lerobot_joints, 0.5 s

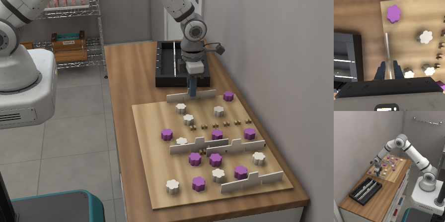R joints 3 45 101 0 34 -3, 609 -32 46, 0 0 -100, -1 -100 0, 22. Torso joints 544. Base. Camera 325 -1080 723, 15 80 -57, 98 -19 -1
{"j1.pos": 3.4, "j2.pos": 44.5, "j3.pos": 100.8, "j4.pos": 0.4, "j5.pos": 34.4, "j6.pos": -3.4, "grip.pos": 20, "t1.pos": 543.9, "forward.pos": 0.0, "left.pos": 0.0, "turn_left.pos": 0.0}

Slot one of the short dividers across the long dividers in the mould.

{"j1.pos": 3.5, "j2.pos": 44.5, "j3.pos": 100.9, "j4.pos": 0.4, "j5.pos": 34.4, "j6.pos": -3.4, "grip.pos": 0, "t1.pos": 543.9, "forward.pos": 0.2, "left.pos": 0.0, "turn_left.pos": 0.0}
